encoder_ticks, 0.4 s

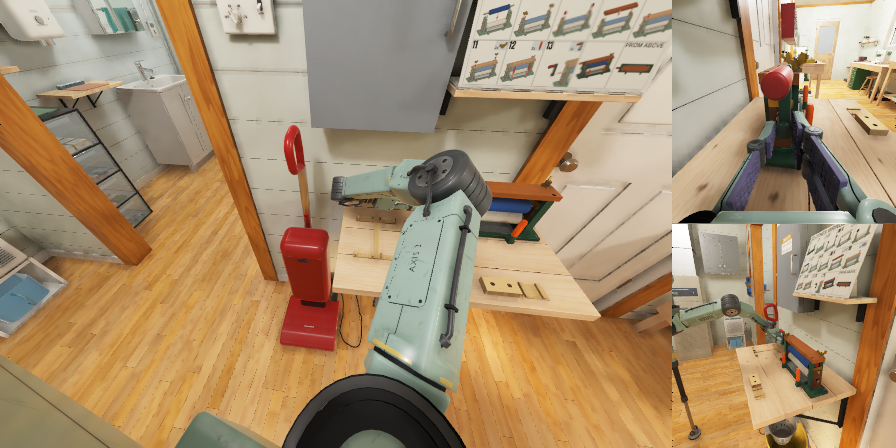R joints 9 112 -130 84 -119 112 134, 852 -12 107, 36 -92 -17, -93 -36 -2, 20. Torso joints 604. Base. Head 21 43. Camera 233 30 538, 68 26 -69, 36 -93 0
2153,3319,565,3002,693,3326,3572,20,604,0,0,2048,2288,2542

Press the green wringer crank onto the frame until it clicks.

2149,3315,559,2979,685,3311,3550,9,604,0,0,2048,2287,2541
